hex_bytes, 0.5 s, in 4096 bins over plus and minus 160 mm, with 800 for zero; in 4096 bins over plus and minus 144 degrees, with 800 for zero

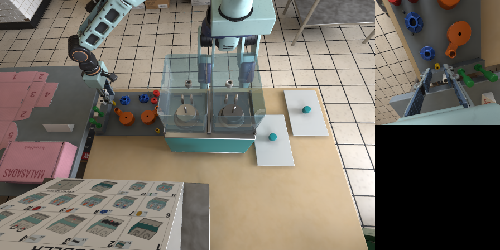R -425 692 480, -11 99 0, -3 -1 -100, 38. Base. Camera 780, -7 91 41, 100 7 0

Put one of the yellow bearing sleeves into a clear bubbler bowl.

7EE7F28A2803800807B97800800800
